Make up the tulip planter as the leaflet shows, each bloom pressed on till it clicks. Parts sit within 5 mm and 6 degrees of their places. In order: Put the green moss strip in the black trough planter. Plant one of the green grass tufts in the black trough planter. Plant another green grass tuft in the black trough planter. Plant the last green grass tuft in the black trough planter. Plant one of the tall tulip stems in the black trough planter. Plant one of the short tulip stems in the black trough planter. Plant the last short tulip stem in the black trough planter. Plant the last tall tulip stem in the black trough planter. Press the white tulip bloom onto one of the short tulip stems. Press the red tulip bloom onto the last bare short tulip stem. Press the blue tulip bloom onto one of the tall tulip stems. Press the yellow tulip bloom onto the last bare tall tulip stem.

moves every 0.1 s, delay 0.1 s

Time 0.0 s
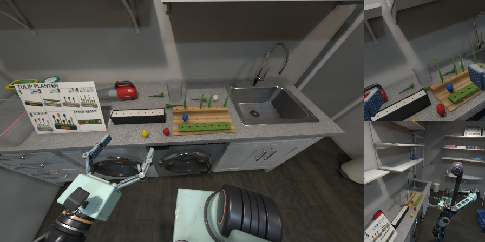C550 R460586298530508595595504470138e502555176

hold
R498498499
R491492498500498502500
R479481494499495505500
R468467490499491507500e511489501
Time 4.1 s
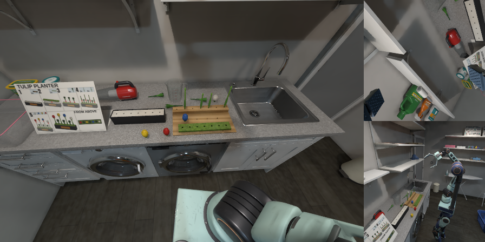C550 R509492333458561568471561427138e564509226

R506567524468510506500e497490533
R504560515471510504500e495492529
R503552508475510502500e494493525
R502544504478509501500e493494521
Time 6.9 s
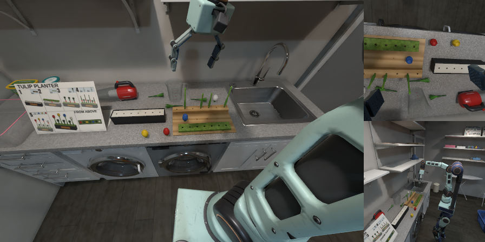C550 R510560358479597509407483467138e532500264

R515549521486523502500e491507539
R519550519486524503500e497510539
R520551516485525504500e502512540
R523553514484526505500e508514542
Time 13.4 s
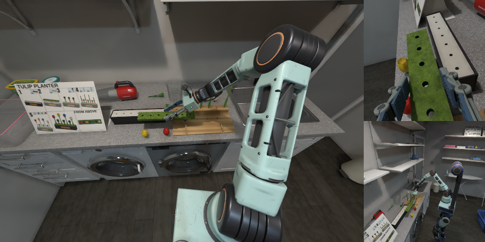C550 R474631374417555496495500600055e552530318

R449498506
R450499505501501499500
R454501505
R459502504
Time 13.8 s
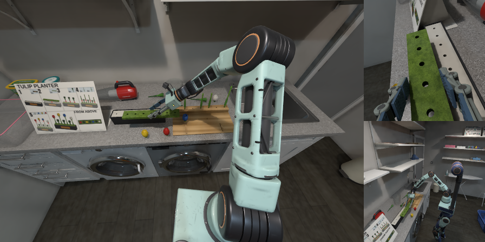C550 R452630376418557496496500600055e542532322

R470503504500501500500
R482503503
R492501501
hold
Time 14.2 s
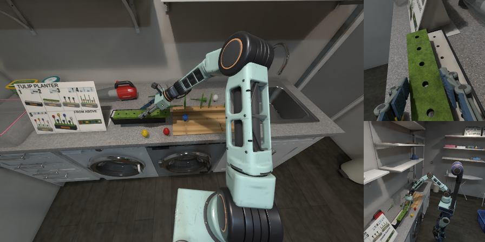C550 R443632377418557497497501600055e537534324

hold
R500500500
R499500501
R493501507500500499500
R487502514
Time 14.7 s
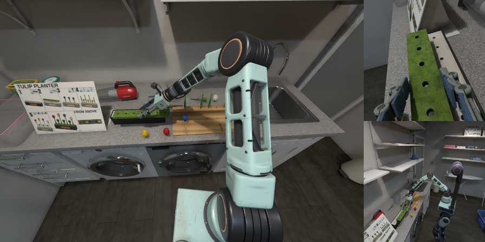C550 R442631378418557497497500600055e535535324

R482503520500500499500
R481504522
R484506518
R489509512
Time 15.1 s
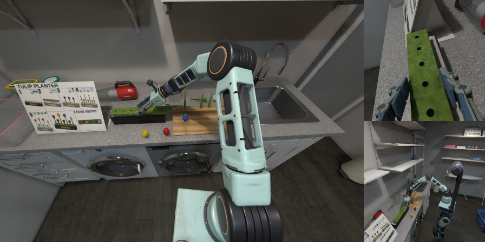C550 R435633386419558496496501600055e529541329

R495511506501500500500
R499511502
R500509500
R500508499
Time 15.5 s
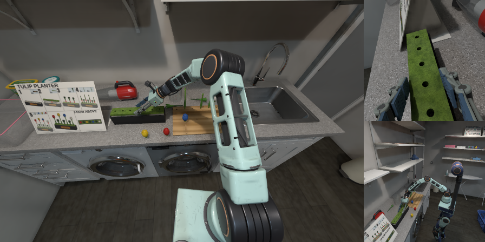C550 R433637389419558497496500600055e528545331

R499505499
R498501500
R497501500
R496501500
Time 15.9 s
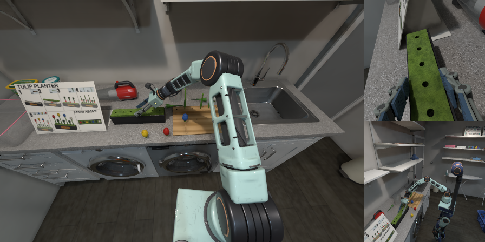C550 R432639389419558496496500600055e527546332

R497502500
R498503500500501501500
hold
hold
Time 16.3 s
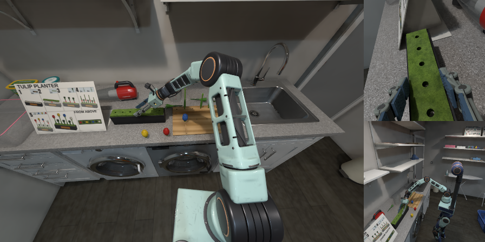C550 R432640389418557497496500600055e527547332

R498502500500500500517
hold
hold
hold
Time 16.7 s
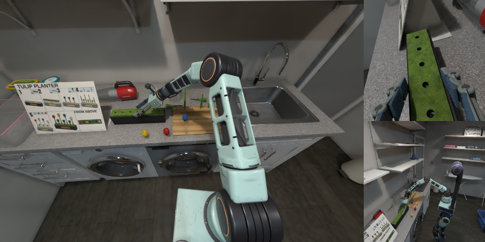C550 R431640389418557496496500600071e527547332

hold
hold
R509494501
R518487501
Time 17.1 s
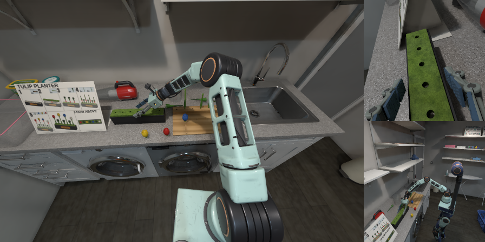C550 R433639389418557496496500600072e528546332

R524482501
R523482501
R515485501
R504489500
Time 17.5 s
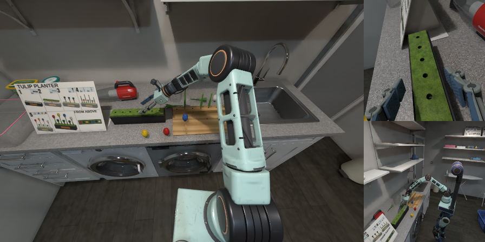C550 R442632389418557497496500600072e533540329

R487493500
R475497499
R474500498
R482501499
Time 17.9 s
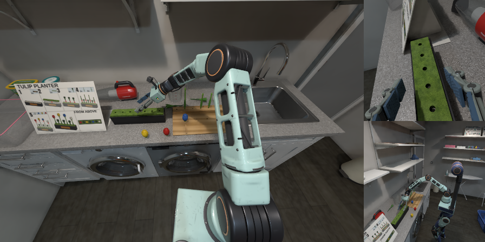C550 R434630389418557496496501600072e529541329

R491500500
hold
hold
hold
B504505500
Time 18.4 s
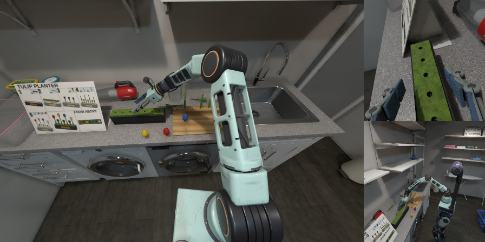C550 R431630389418557496496500600072e527541329

B510513500
R498501501 B516520500
B521526501
B523529501
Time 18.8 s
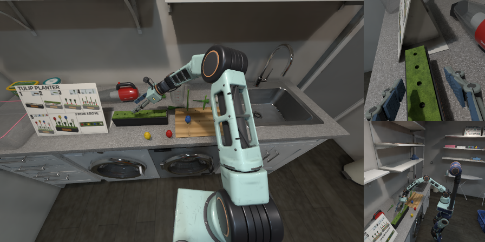C550 R431630389418557497496500600072e527541329

B522527500
B518523500
B512515501
B506507500
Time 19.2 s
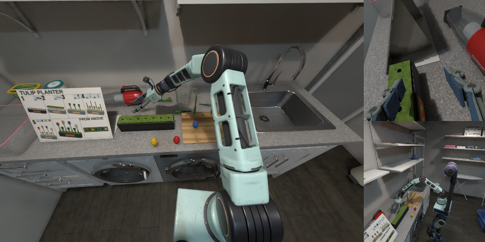C550 R431630389418557496496500600072e528541328

hold
hold
hold
hold
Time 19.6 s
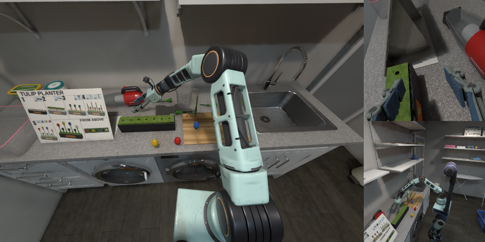C550 R431630389418557497496500600072e527541329

hold
R506500503500500496461
R512500505501499491500
R517500508501498487500
R522500510501498484500
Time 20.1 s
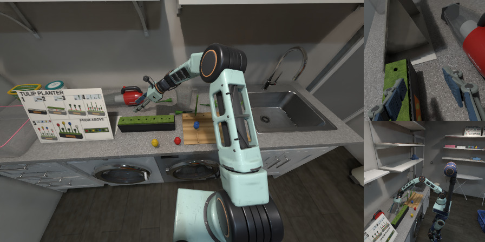C550 R435630390423564496495500600056e524539327

R525501511501498482500
R525502511502498482500
R525504510502498482500
R526504510502499481500
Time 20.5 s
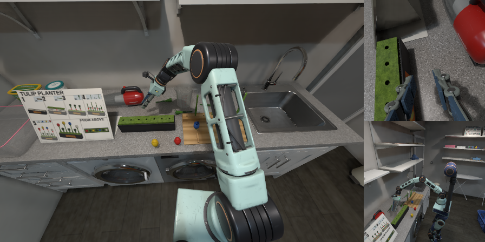C550 R447631395445584495491500600033e516537324

R525505509502499481500
R525505508502498481500
R526506508502498482500
R526507508502498482500
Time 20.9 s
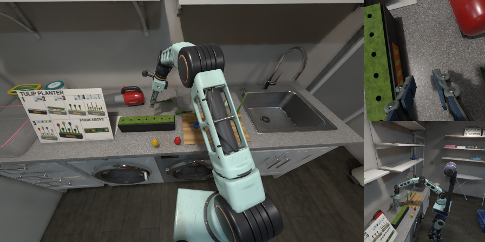C550 R457633398467594496489500599033e508539323

R526507507503498481500
R525506506503498482500
R526507505503498482500
R526507504503498481500
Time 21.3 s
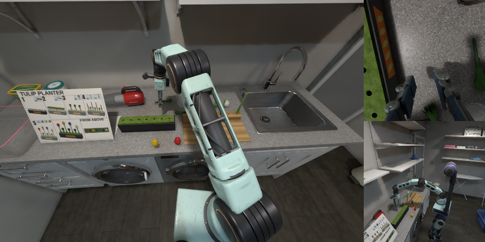C550 R469636401494600499486500599033e501542322

R525507503503498481500
R525508501503498482500
R526509500503498482500
R525510499503498482500
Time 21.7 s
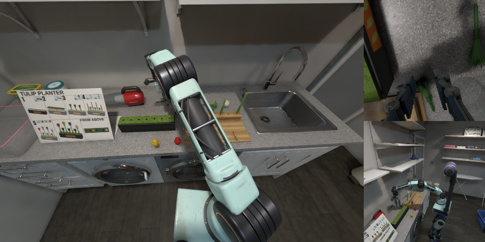C550 R480639402522598504484500599033e493546320

R523510498503498483500
R520509498503498486500
R515508498503499489500
R510505499502499492500
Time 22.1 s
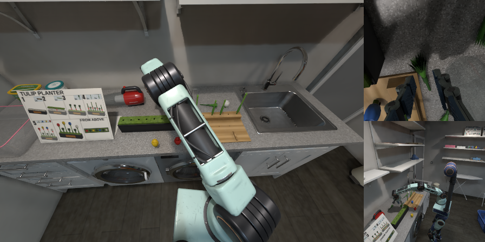C550 R490643401544590508481500598033e487549318

R505502499
hold
hold
hold
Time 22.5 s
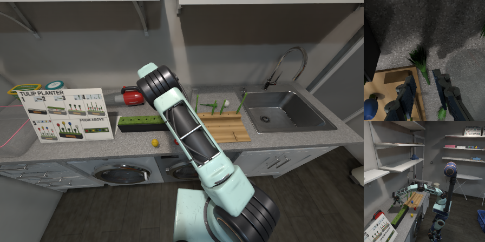C550 R492644401548587510480500598033e486550317

R503507500
R507514500
R509517500500499500500
R508516500
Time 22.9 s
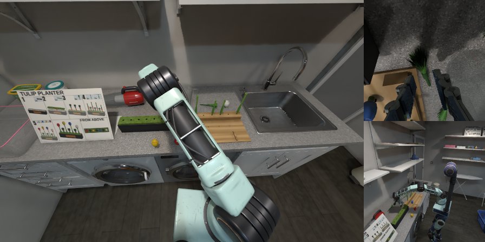C550 R494649401548587510480500598033e486551318

R507513500
R506511501
R505509501
R504508501
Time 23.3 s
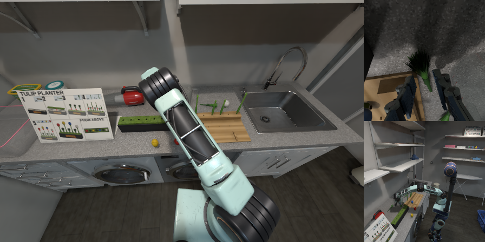C550 R497654401548587510479500598033e486553319

R502505501
R501502500
hold
R500499500500500501476
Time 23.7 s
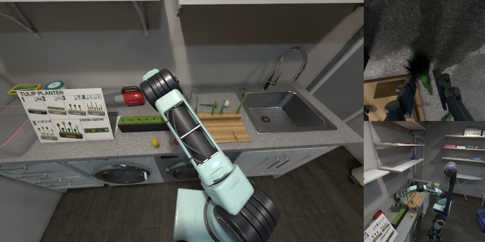C550 R498656401548587510479500598033e486553320

hold
R500500500500500500500
hold
hold
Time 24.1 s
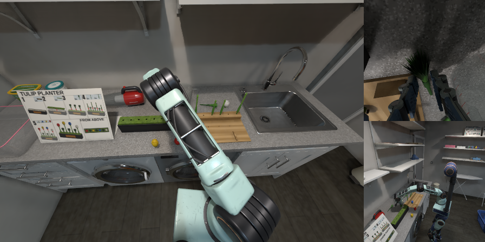C550 R498655401548587510479500598024e486553320

hold
R500499500
R500490500
R500481500
R500480499
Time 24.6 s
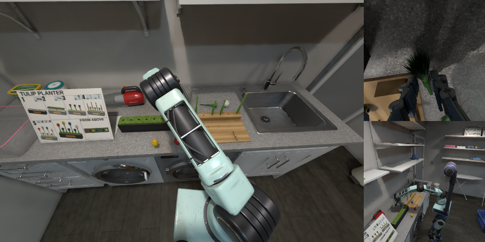C550 R498652401548587510479500598024e487551319

R500483500
R500491500
hold
hold
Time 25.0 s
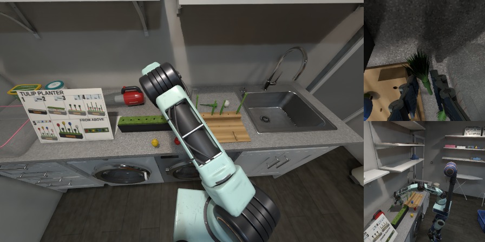C550 R498647401547587510479500598024e487548318

R496494499499502503500
R492487498499504507500
R488481496498507512500
R485478494497509515500
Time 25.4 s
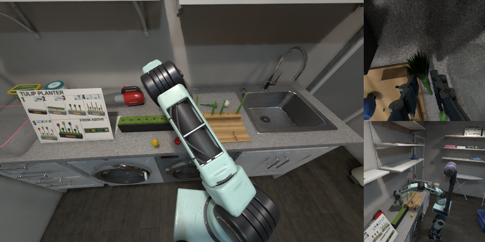C550 R495643400542591507483500599024e491545318

R483476493498509516500
R483477492498509516500
R483479490499509516500
R482480491499509516500
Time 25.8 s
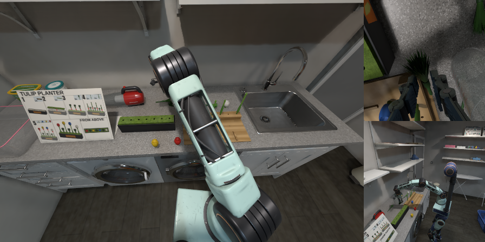C550 R488633397519598501497500600024e499536316

R481481490500509516500
R482482490501509516500
R482482489501509516500
R481482490501509516500
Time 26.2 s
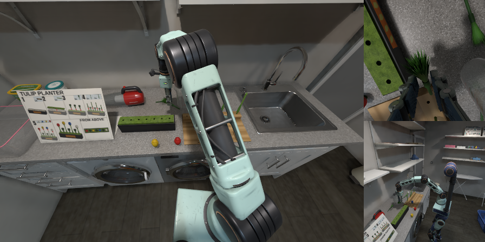C550 R480624393495600501511499599024e506526311

R481483490502509516500
R481483489503509516500
R481484488504509516500
R481485487504509516500
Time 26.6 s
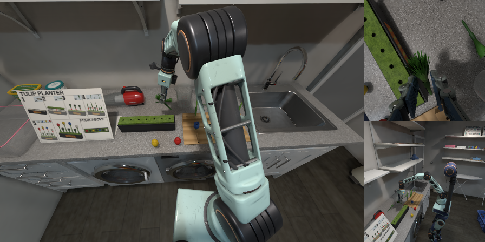C550 R471616388472596508525500597024e513517302

R482487486504509515500
R482488485505509515500
R483490484506509515500
R482492483506509515500
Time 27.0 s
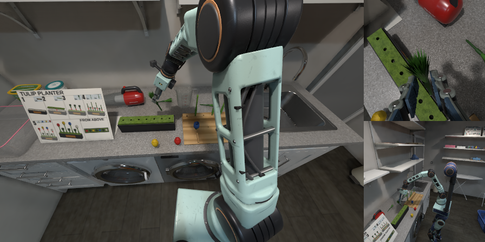C550 R463611382453586521539500592024e520510292

R483493483506509514500
R483493483507509514500
R485495485507508513500
R489498488506507511500
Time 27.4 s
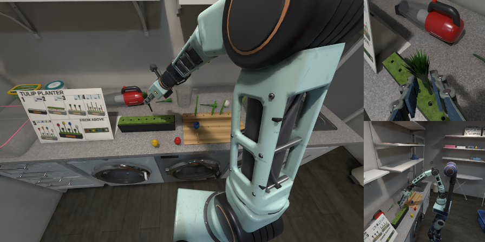C550 R455608374439569539553500585024e526506284

R492508492504505508500
R494517495503504505500
R497520499
R499518500501501501500
